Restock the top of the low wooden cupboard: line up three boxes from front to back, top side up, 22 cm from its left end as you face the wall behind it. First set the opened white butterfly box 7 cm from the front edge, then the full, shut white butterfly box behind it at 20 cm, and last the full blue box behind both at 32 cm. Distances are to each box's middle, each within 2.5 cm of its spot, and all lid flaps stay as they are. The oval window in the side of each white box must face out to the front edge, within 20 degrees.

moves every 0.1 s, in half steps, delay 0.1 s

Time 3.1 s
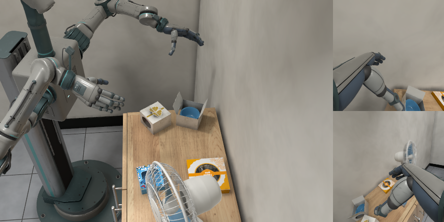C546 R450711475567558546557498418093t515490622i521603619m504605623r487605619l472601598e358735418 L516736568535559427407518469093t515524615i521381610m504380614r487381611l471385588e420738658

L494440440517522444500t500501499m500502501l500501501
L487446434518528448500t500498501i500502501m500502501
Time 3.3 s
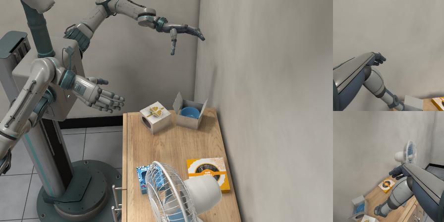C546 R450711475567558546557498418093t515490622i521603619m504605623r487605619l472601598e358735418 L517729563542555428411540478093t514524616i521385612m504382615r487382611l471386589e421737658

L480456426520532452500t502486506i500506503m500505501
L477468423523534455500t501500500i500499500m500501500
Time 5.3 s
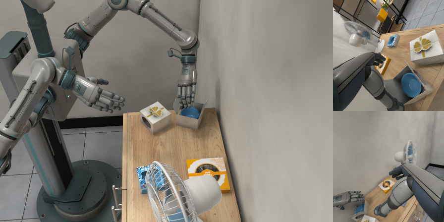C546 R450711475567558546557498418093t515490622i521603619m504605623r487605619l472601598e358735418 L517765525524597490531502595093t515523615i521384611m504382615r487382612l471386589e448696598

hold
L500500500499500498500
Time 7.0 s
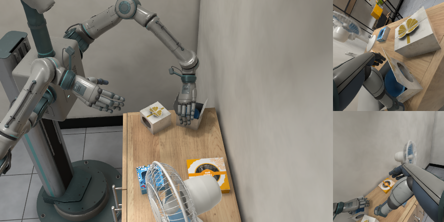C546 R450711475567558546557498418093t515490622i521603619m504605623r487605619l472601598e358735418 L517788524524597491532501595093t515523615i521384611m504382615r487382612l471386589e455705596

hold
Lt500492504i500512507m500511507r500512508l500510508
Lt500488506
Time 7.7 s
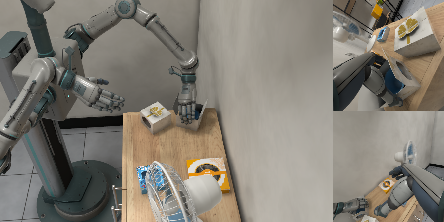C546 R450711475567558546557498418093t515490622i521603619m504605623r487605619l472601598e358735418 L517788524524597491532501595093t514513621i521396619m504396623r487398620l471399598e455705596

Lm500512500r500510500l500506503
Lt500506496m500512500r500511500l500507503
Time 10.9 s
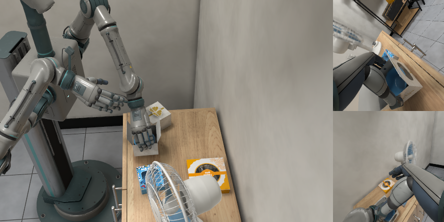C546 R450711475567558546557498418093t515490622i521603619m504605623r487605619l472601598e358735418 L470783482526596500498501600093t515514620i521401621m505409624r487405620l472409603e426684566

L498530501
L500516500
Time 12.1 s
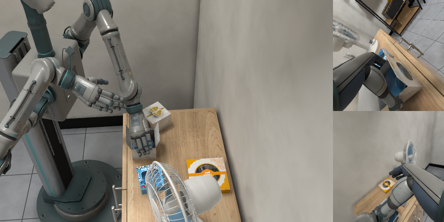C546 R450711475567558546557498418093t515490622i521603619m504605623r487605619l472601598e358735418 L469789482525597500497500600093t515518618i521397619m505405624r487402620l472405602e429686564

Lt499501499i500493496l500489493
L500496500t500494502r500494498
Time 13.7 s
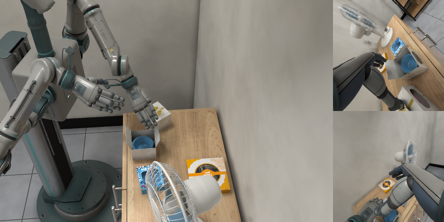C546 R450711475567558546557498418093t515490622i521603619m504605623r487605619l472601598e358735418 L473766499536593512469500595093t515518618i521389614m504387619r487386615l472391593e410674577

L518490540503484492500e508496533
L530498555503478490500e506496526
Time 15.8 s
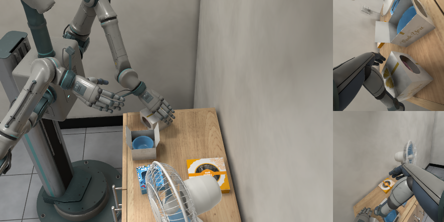C546 R450711475567558546557498418093t515490622i521603619m504605623r487605619l472601598e358735418 L486787522540587530440500580093t515523616i521384611m504382615r487381611l472387589e427680579

hold
hold
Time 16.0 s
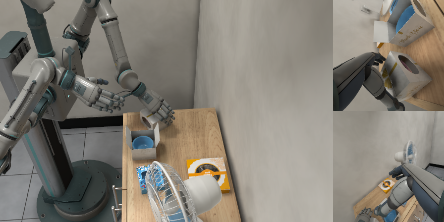C546 R450711475567558546557498418093t515490622i521603619m504605623r487605619l472601598e358735419 L486788522540587530440500580093t515523616i521384611m504382615r487381611l472387589e427681579

Lt500492503i500511507m500512507r500512508l500511509
Lt500488506
Li500512507m500512507r500514507l500511508
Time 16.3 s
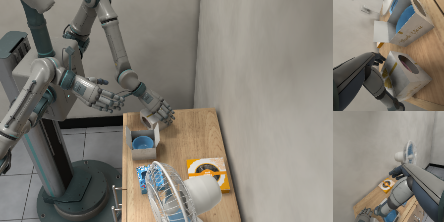C546 R450711475567558546557498418093t515490622i521603619m504605623r487605619l472601598e358735418 L486788522540587530440500580093t515522616i521386613m504384616r487383613l472389591e427681579

Li500512505m500511503r500517502l501511506
Lt501501500i500511504m500511501l500509505
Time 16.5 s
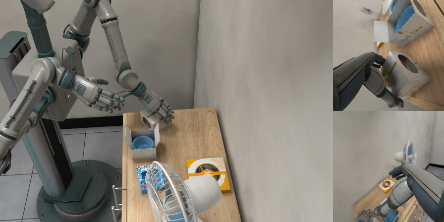C546 R450711475567558546557498418093t515490622i521603619m504605623r487605619l472601598e358735418 L486788522540587530440500580093t514516620i521393617m504392621r487391618l472396597e427681579

Lt501511494i500499500m500513500r500510499l500508504
Lm500512500r500510500l500507503
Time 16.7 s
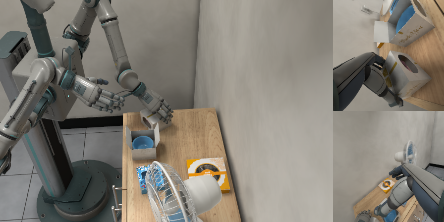C546 R450711475567558546557498418093t515490622i521603619m504605623r487605619l472601598e358735418 L486788522540587530440500580093t514514621i521397619m504398623r487401620l472402600e427680579

L498502501m500512500r500512500l501509503
Lt500502498m500512500r500511500l501510503
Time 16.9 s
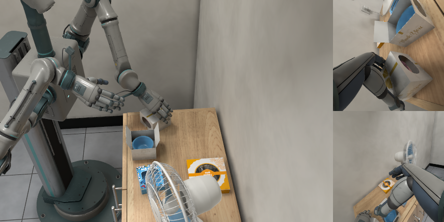C546 R450711475567558546557498418093t515490622i521603619m504605623r487605619l472601598e358735418 L486788522540587530440500580093t515522617i521397619m504408623r487408619l472408603e427681579

Lt500496501i500503501m500499500r500495500l500497499
Lt499490504i500506502
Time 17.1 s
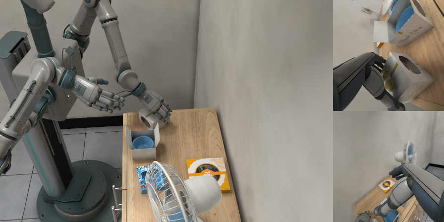C546 R450711475567558546557498418093t515490622i521603619m504605623r487605619l472601598e358735418 L486788522540587530440500580093t516525615i521395618m504414623r487415620l473414605e427681579

Lt499488505i500508503m500498500
L502492499t499493503m500503500r500498500
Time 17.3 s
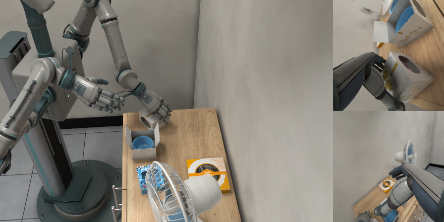C546 R450711475567558546557498418093t515490622i521603619m504605623r487605619l472601598e358735418 L486788522540587530440500580093t515520617i521398619m504411623r487410620l472410604e427680579

L502480499t500492502i500506502m500510500r500501500l500502501
L500466500t499492502i500508502m500512499r500501500l500504502e483490517
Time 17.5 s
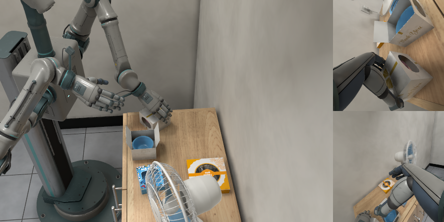C546 R450711475567558546557498418093t515490622i521603619m504605623r487605619l472601598e358735418 L486787522540587530440500580093t515516619i521401620m504409623r487408620l472408603e427680579

L498456501m500512499e490490534
L498464501e498494533
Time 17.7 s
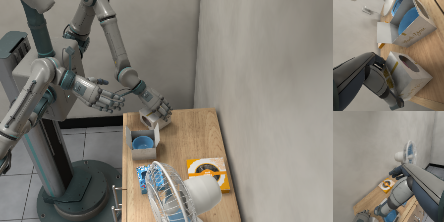C546 R450711475567558546557498418093t515490622i521603619m504605623r487605619l472601598e358735419 L486785522540587530440500580093t516515619i521402621m504410623r487408620l472409604e425679581

L500484500e501500515
Le501502502
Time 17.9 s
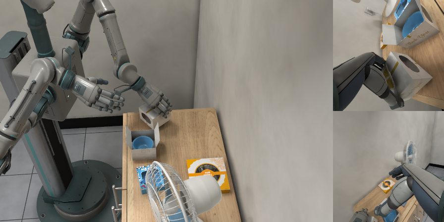C546 R450711475567558546557498418093t515490622i521603619m504605623r487605619l472601598e358735418 L486780522540587530440500580093t516515620i521403621m504411623r487409620l472412605e425678585

hold
hold
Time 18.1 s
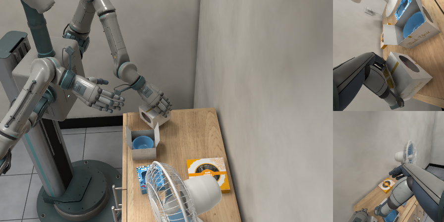C546 R450711475567558546557498418093t515490622i521603619m504605623r487605619l472601598e358735418 L486779522540587530440500580093t516515620i521403621m504411623r487409620l472412605e425678585

L526500496502506499500t498493500
L554500490502514499500
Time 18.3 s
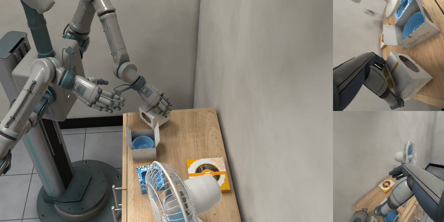C546 R450711475567558546557498418093t515490622i521603619m504605623r487605619l472601598e358735418 L486779522540587530440500580093t516515620i521403621m504411623r487409620l472412605e425678585

L575502484500522500500
L585502476498528501500
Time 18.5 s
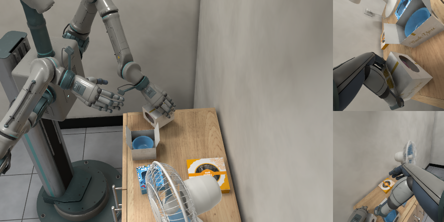C546 R450711475567558546557498418093t515490622i521603619m504605623r487605619l472601598e358735419 L492779521542586529444499583093t516515619i521403621m504411623r487409620l472412605e428680585

L585500465500530500500
L578500453499530498500e551540489
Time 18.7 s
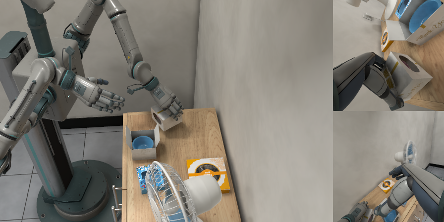C546 R450711475567558546557498418093t515490622i521603619m504605623r487605619l472601598e358735418 L501780518544587524453500588093t516515619i521403621m504411623r487409620l472412605e434684586

L555500432499530498500e556548489
L527502419500528500500
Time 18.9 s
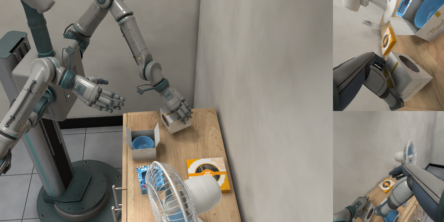C546 R450711475567558546557498418093t515490622i521603619m504605623r487605619l472601598e358735419 L510780512547586519463499593093t516515619i521404621m504411623r487409620l472412605e440688585

L499500415500530500500
L477500419497528499500
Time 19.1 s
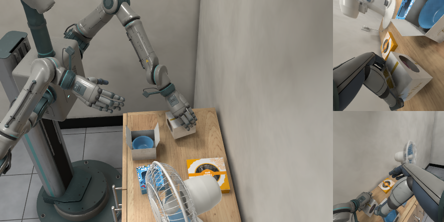C546 R450711475567558546557498418093t515490622i521603619m504605623r487605619l472601598e358735418 L513780503548586514473499596093t516515619i521404621m504411623r487409620l472412605e446694584

L473504429497524499500
L474510439500520500500
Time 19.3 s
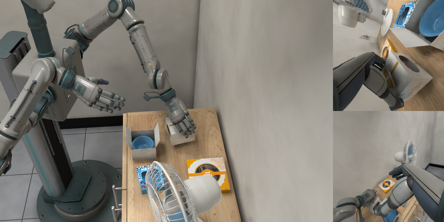C546 R450711475567558546557498418093t515490622i521603619m504605623r487605619l472601598e358735418 L512780497549587510481499598093t516515619i521404621m504411623r487409620l472412605e449697582

L486524463500514500500
L493534481498510501500e513522491
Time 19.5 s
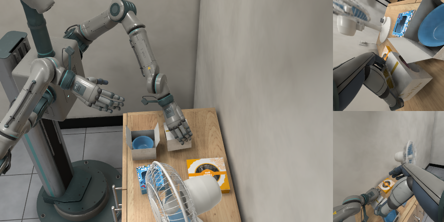C546 R450711475567558546557498418093t515490622i521603619m504605623r487605619l472601598e358735419 L508781488550586505491499600093t516515619i521404621m504411623r487409620l472412605e451701580

L497532493e510516492
L499524498e503508490
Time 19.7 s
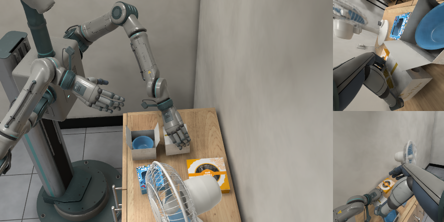C546 R450711475567558546557498418093t515490622i521603619m504605623r487605619l472601598e358735419 L507785485550587503495500600093t516515619i521404621m504411623r487409620l472412605e452703578

L500512500
hold
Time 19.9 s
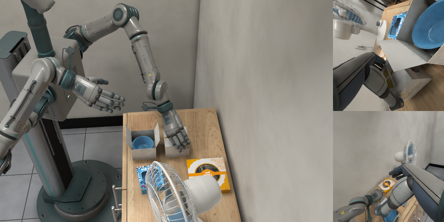C546 R450711475567558546557498418093t515490622i521603619m504605623r487605619l472601598e358735418 L507788485550587502496500600093t515515619i521404621m504411623r487409620l472412605e453704577

hold
hold
Lt499497501i500503501m500505500
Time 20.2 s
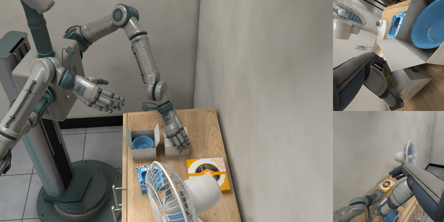C546 R450711475567558546557498418093t515490622i521603619m504605623r487605619l472601598e358735418 L507788485550587502496500600093t515516619i520403621m504411623r487409620l472412605e453704577

Lt501500500i501500500m501500500
Lt498502499i500498499m500498500r500498500l500498499
Lt501504498i500496499m500496500r500495500l500496499
L500502500t501508497i500489496m500484500r500489500l499488494
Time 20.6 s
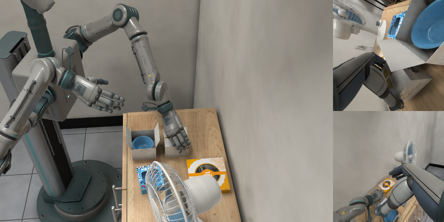C546 R450711475567558546557498418093t515490622i521603619m504605623r487605619l472601598e358735418 L507788485550587502496500600093t515517618i521401621m504409623r487408620l472411604e453704577

Lt502511493i500486493m500478495r500481495l500482490
L500500500t498506497i501486493r500483495l500485491
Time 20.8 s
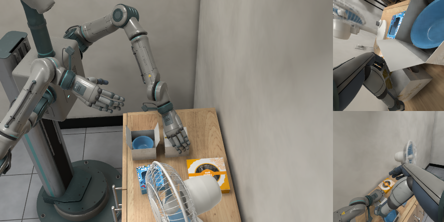C546 R450711475567558546557498418093t515490622i521603619m504605623r487605619l472601598e358735418 L507788485550587502496500600093t516522617i521395619m504401624r487401620l472404601e453704577

Lt499497500i501493496
Lt499494502l500496497e508508510
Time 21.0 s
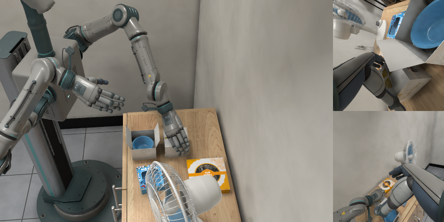C546 R450711475567558546557498418093t515490622i521603619m504605623r487605619l472601598e358735418 L507788485550587502496500600093t515527614i521386614m504388619r487389616l472394595e453704577

Lt500493502i500501500e523528526
L500502500t501495502i500503501e531544537
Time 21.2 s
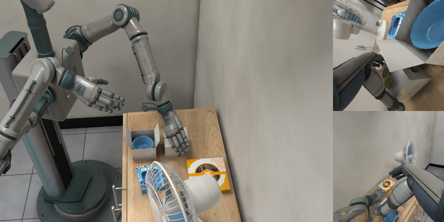C546 R450711475567558546557498418093t515490622i521603619m504605623r487605619l472601598e358735419 L507788485550587502496500600093t515523616i521386614m504387618r487387615l472392594e453705578

Le534552538
Lt500498501e531558537
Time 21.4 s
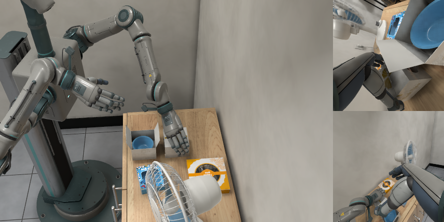C546 R450711475567558546557498418093t515490622i521603619m504605623r487605619l472601598e358735418 L507788485550587502496500600093t515520617i521386614m504387618r487386615l472391593e457710582

L500500500e527562532
Le523564527
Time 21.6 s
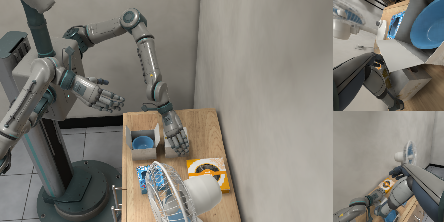C546 R450711475567558546557498418093t515490622i521603619m504605623r487605619l472601598e358735418 L507788485550587502496500600093t515518618i521388615m504387618r487386615l472391593e460716586

Le521568526
Le517570521
